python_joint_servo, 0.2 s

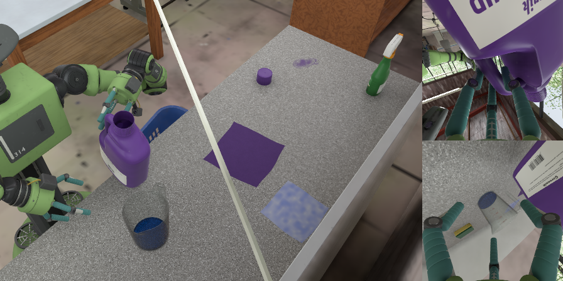R joints 111 57 -87 130 -83 56 -134, 431 -55 143, 39 60 -70, -62 74 28, 102. L joints 30 56 14 138 116 -63 8, 353 128 245, 33 -93 -16, 90 36 -24, 35. Torso joints 633. Camera 1033 -273 1070, -40 50 -77, 78 63 1
right.servo_j([1.942, 0.986, -1.511, 2.266, -1.455, 0.970, -2.343])
right.gripper.move(0.102)
left.servo_j([0.527, 0.983, 0.244, 2.404, 2.032, -1.101, 0.133])
left.gripper.move(0.035)
torso.move(0.633)

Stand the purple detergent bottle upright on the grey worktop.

right.servo_j([1.943, 0.987, -1.511, 2.268, -1.457, 0.971, -2.340])
left.servo_j([0.248, 0.868, 0.539, 2.421, 1.891, -1.149, -0.040])
left.gripper.move(0.000)
